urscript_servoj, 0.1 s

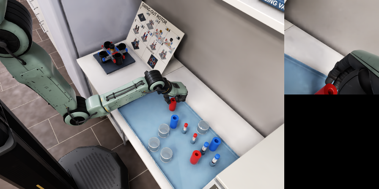R joints 19 4 103 4 -70 -6, 591 -136 84, 2 0 -100, 98 -22 2, 29, tips 20 31 149, 31 78 150, 8 79 150, -14 48 77. Torso joints 684. Base. Camera 91 -565 949, 36 51 -79, 81 -59 -2
servoj([0.3238, 0.0713, 1.8054, 0.0734, -1.2178, -0.1056])
rq_move(191)
set_thumb([0.020, 0.031, 0.149])
set_index([0.031, 0.078, 0.150])
set_middle([0.008, 0.079, 0.150])
set_ring([-0.014, 0.048, 0.077])
set_torso([0.684])
set_base([0.000, 0.000, 0.0000])

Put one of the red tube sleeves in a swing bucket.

servoj([0.2970, 0.0676, 1.8629, 0.0715, -1.2708, -0.1010])
rq_move(224)
set_thumb([0.021, 0.041, 0.146])
set_index([0.030, 0.071, 0.148])
set_middle([0.008, 0.074, 0.148])
set_ring([-0.014, 0.048, 0.074])
